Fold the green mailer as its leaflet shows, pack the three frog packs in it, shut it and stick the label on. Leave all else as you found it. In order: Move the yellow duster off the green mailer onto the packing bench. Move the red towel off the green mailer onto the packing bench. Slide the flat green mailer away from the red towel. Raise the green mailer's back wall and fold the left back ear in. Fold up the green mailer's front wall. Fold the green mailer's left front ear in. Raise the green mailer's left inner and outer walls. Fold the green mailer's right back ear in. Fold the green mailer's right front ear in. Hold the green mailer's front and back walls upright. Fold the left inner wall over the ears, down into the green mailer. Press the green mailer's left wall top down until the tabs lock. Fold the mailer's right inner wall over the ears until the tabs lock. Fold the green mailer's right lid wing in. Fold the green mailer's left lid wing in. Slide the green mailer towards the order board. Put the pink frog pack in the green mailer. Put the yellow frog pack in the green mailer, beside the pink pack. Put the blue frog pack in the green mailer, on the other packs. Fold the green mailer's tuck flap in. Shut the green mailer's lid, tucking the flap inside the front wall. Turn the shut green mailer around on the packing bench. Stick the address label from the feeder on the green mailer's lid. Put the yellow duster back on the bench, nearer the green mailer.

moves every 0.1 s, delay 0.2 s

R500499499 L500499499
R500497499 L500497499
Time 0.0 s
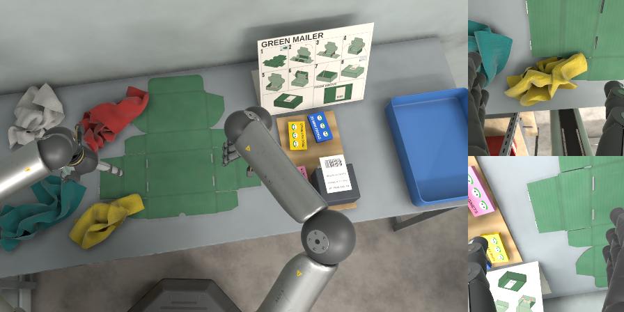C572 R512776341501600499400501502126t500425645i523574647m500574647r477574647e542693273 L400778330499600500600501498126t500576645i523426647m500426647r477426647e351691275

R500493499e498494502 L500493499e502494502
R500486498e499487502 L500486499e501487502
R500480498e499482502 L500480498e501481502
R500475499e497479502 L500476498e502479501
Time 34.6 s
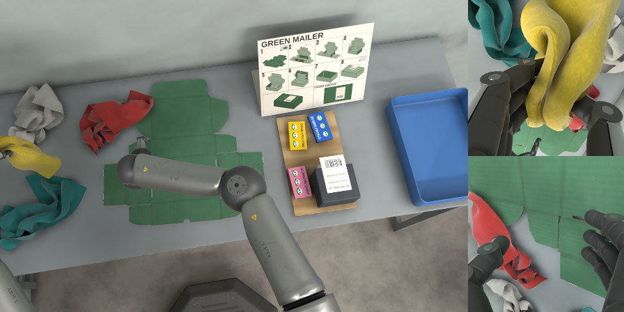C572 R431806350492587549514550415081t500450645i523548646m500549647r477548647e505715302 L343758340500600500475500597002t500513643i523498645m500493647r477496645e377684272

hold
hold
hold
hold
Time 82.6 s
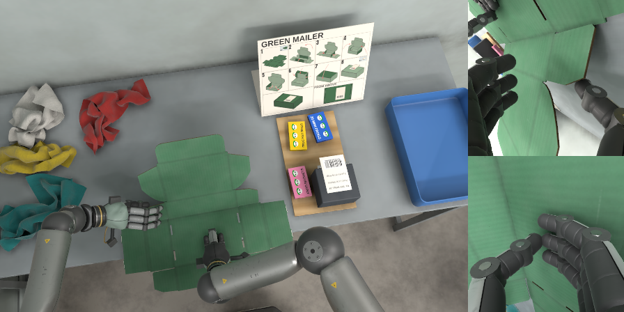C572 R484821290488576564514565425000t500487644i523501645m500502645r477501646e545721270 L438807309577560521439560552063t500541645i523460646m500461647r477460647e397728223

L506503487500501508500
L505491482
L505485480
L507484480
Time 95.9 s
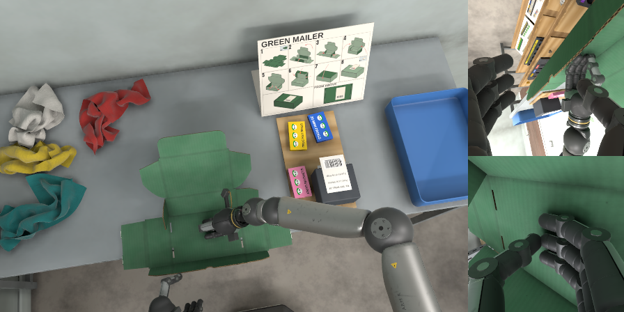C572 R479822296439579491576561521000t500487643i523502646m500501645r477498644e581719280 L466799250541576550451472583073t500546645i523456647m500455647r477456647e391712163

L495497489490490488500
Rm500508502 L495497488490490488500
L494497488490489488500e503497485
L494498489490490489500
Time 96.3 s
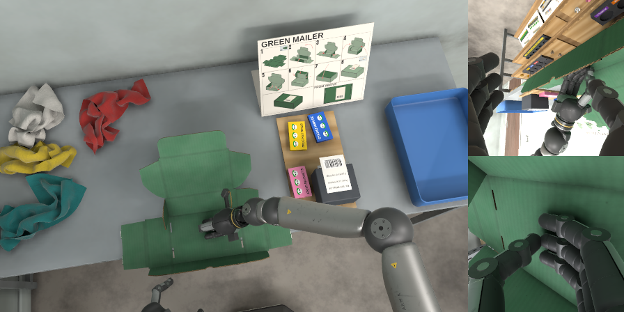C572 R479822296439579491576561521000t500486643i523502646m500501644r477498644e581719280 L464798246547576545438492578096t500557645i523443647m500443647r477443647e392709157

L493500495489492490500
L492502502489495491500
L491503506489496492500
L491503506489496492500
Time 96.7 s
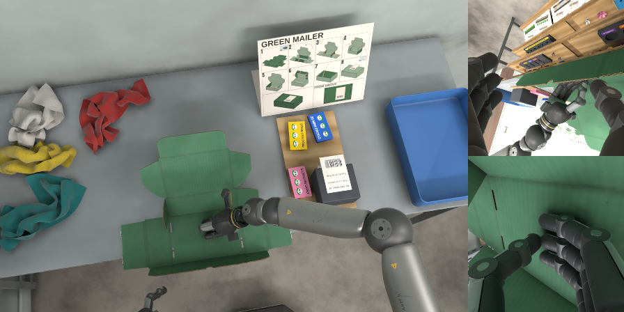C572 R479822296439579491576561521000t500486643i523502646m500501644r477498644e581719280 L460798242554574540427518566099t500559645i523442647m500442647r477442647e393708152

L491503505489496492500
L490503505489496492500
L491503505489496492500
L492503505490496493500
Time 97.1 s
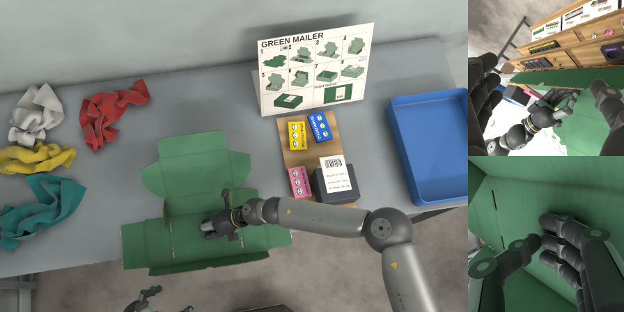C572 R479822296439579491576561521000t500486643i523502646m500501644r477498644e581719280 L456799244561573531427537557099t500559645i523442647m500442647r477442647e392709157

L495502503493497495500
hold
hold
hold
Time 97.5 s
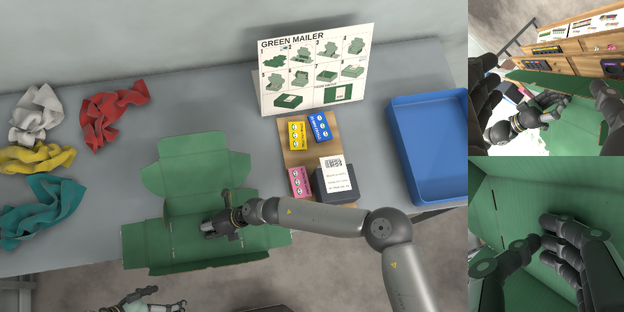C572 R479822296439579491576561521000t500486643i523502646m500501644r477498644e581719280 L453800246566570525428551548099t500559645i523442647m500442647r477442647e391711162

L499516510501502501500
L497528519501504501500
L497518522500503500500
L498499520
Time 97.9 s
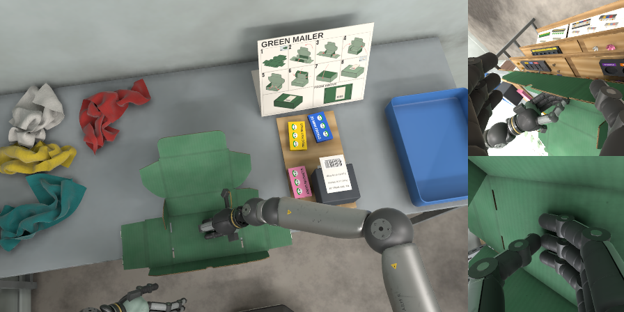C572 R479822296439579491576561521000t500486643i523502646m500501644r477498644e581719280 L453805248566571524429550550099t500559645i523442647m500442647r477442647e391712165

L498490518
L499488520
L504488527
L511490532
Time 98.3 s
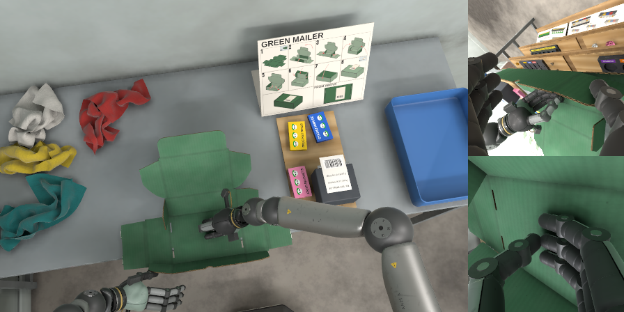C572 R479822296439579491576561521000t500486643i523502646m500501644r477498644e581719281 L451806256567571523430550551099t500559645i523442647m500442647r477442647e391716174

L518496532t500501499e503505532
L524502527
L529507519
Rt500501499 L532510509
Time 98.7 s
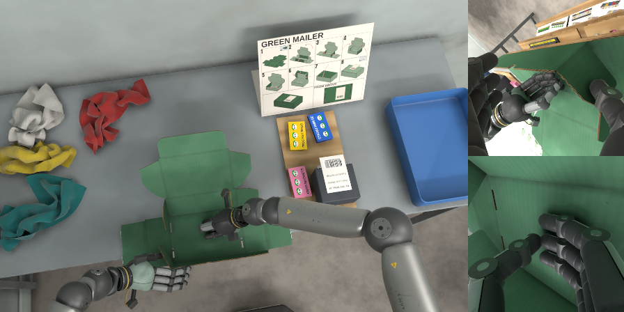C572 R479822296439579491576561521000t500486643i523502646m500501644r477498644e581719280 L456803270567571523430550551099t500559645i523442647m500442647r477442647e391718184

L533511499
L531509491
Rt500501500 L523507487
L515506487
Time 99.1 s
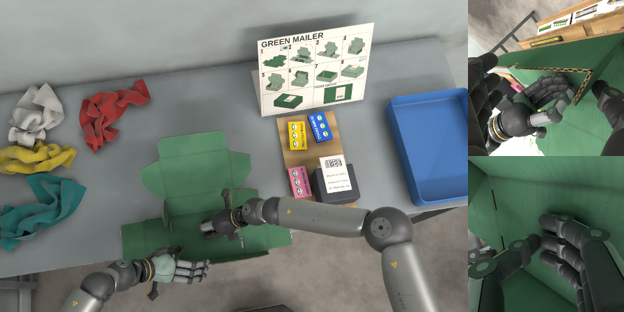C572 R479822296439579491576561521000t500486643i523502646m500501644r477498644e581719280 L470807273567571523430550551101t500561644i523442647m500442647r477442647e393721193

L511506488
L510505489
L507503492t500499501
hold
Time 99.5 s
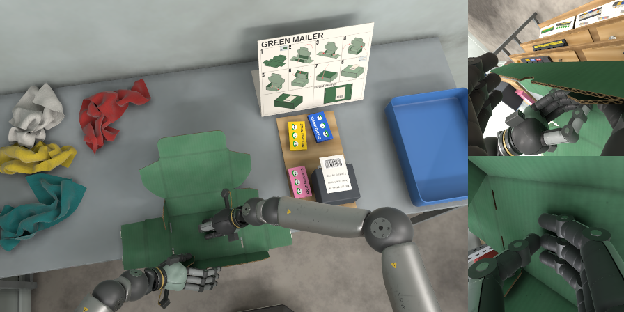C572 R479822296439579491576561521000t500486643i523502646m500501644r477498644e581719280 L476809268567571523430550551101t500561644i523442647m500442647r477442647e393723193

Lt500498501
L498499502
L485492513
L471485523
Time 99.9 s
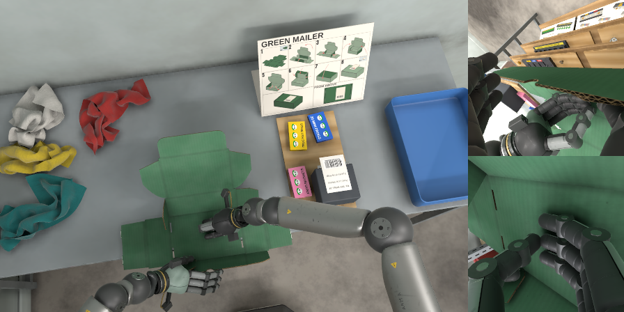C572 R479822296439579491576561521000t500486643i523502646m500501644r477498644e581719280 L477810267567571523430550551101t500561645i523442647m500442647r477442647e393724192

L465485517
L466488506
L469492494
L470494488499499500500t500499500i500501500m500501500r500501500
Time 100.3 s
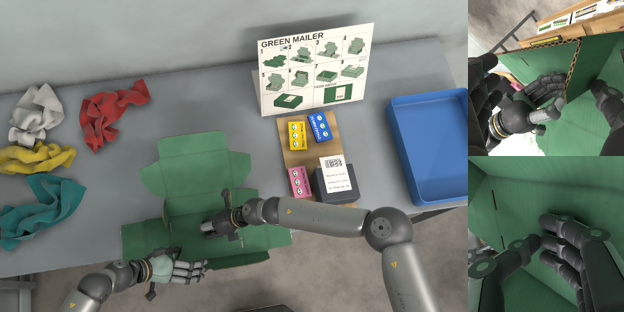C572 R479822296439579491576561521000t500486643i523502646m500501644r477498644e581719280 L465805273567571523430550551100t500559645i523442647m500442647r477442647e393721192

L471499487496498500500t500495500i500504500m500504500r500504500
L470503490494497500500t500492500i500508500m500508500r500507500
L470505493492497500500t500490500i500510500m500510500r500510500
L470505493491496500500t500491500i500511500m500511500r500511500
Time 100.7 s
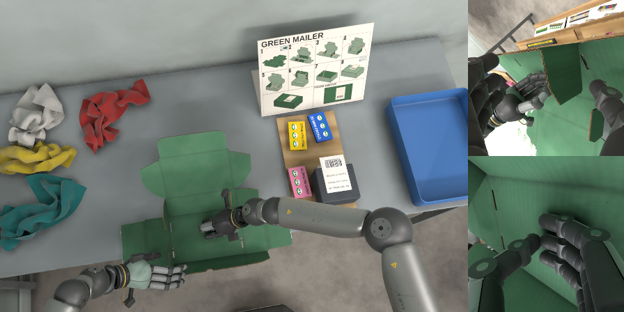C572 R479822296439579491576561521000t500486643i523502646m500501644r477498644e581719280 L451804269567571522429552548095t500557645i523444647m500444647r477444647e391718185

L472505497489493500500i500511500m500511500r500511500e501496507
L474505500487490500500t500495500i500511500m500511500r500511500
L475504503487489501500t500494500i500505500m500505500r500505500
L475505503487488501500t500492500i500505500m500505500r500505500
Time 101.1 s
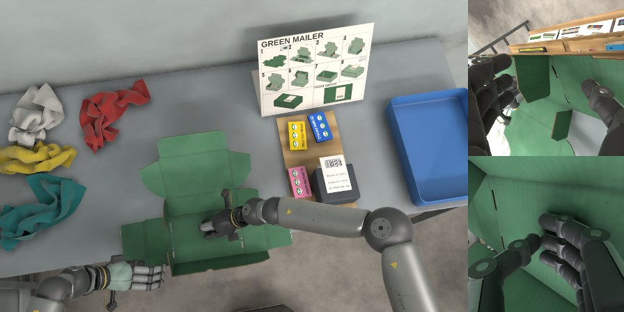C572 R479822296439579491576561521000t500486643i523502646m500501644r477498644e581719280 L438806267565574517426558533073t500548645i523458647m500457647r477457647e391717185

L475505504487488500500t500492500
L475505504486488500500t500499499i500504499m500504499r500504499
Rm500508503 L475506504486488501500t500489498i500508499m500508499r500508499
L477505503488489501500t500498500i500501500m500501500r500501500
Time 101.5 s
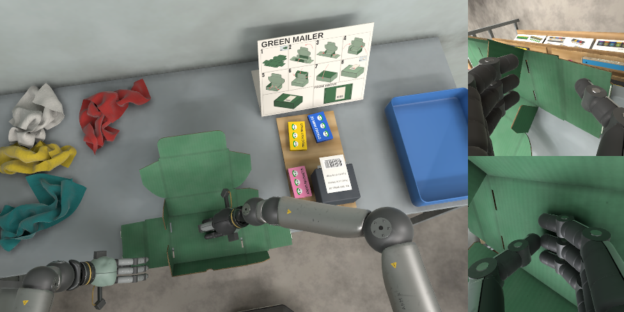C572 R479822296439579491576561521000t500486643i523502646m500501644r477498644e581719281 L427809268563577513422562507060t500541645i523463647m500463647r477463647e392718190

L486503501492493500500t500495500i500501500m500501500r500501500
L495500500t500501500i500496500m500497500r500497500
Lt500501500i500497500
Rt500502500 Lm500498500
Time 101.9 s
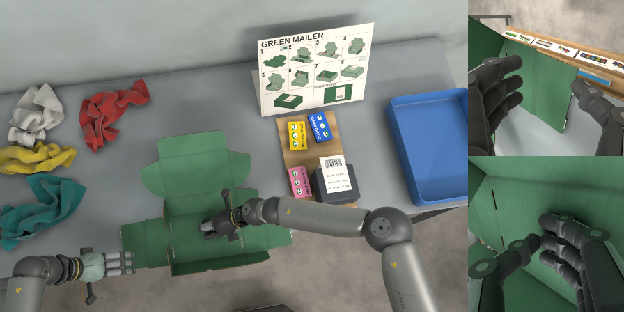C572 R479822296439579491576561521000t500486643i523502646m500501644r477498644e581719281 L418811269561578510423562487052t500537645i523467646m500467646r477466646e393719196

L502501500
L500508500
L499516501
L501522501
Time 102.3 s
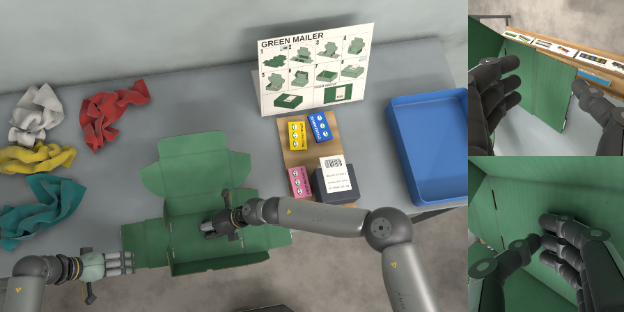C572 R479822296439579491576561521000t500486643i523502646m500501644r477498644e581719281 L418811269561579510422562488055t500537645i523464646m500465646r477464646e393719197

L503523500
L503514499
L503504499
L514499502
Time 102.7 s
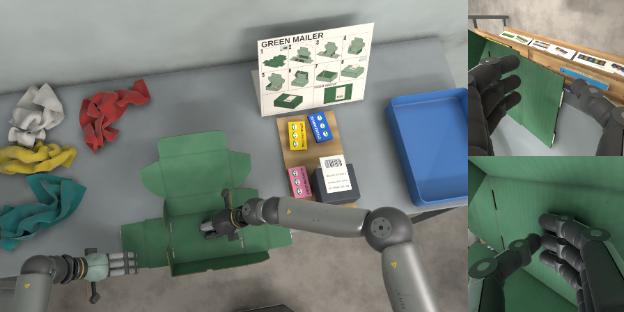C572 R479822296439579491576561521000t500486644i523502646m500501644r477498644e581719281 L419820270561578509422562488055t500537645i523464646m500465646r477464646e395722200

L525497504
L520492503
L507487500501500499500
L501484500501500497500
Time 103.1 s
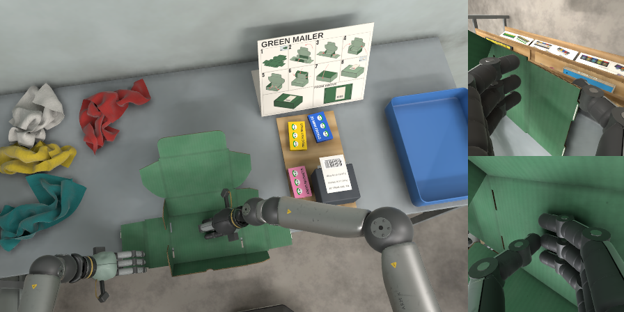C572 R479822296439579491576561521000t500486644i523502646m500501644r477498644e581719281 L425820271561579509422562488055t500538645i523464646m500465646r477464646e395723199

L501481501500500496500
L502469506501500491500
L505458510502500485500
L509459510503500484500
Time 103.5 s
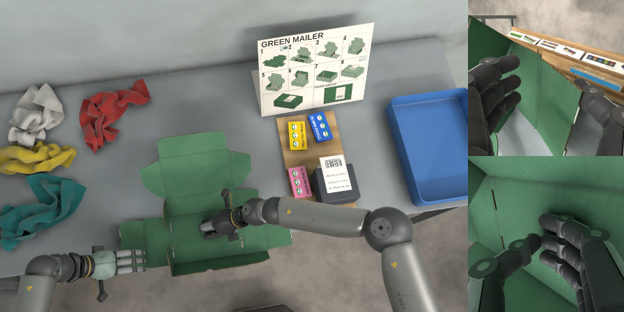C572 R479822296439579491576561521000t500486644i523502646m500501644r477498644e581719281 L426812272565575510426566488056t500538645i523464646m500465646r477464646e394721198

L514466507503500485500t500499500
Rt500501499 L517469505502500486500
L518471504502501486500e500498503
L521475506502500486500t500498500
